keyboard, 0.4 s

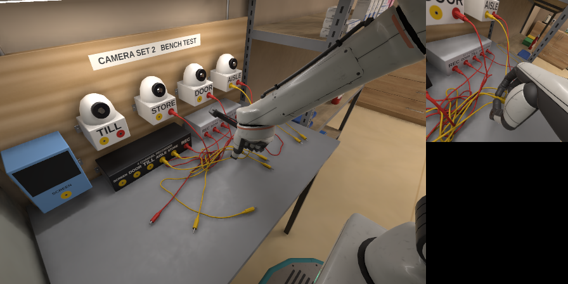R 92 494 557, -23 96 15, 52 -1 85, 0, tips 24 53 153, 26 80 156, 9 64 89, -15 61 80, -31 59 72. Base. Camera 1344, 0 63 78, 100 0 0

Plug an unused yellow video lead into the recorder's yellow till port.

> a1 r2 s8 e2
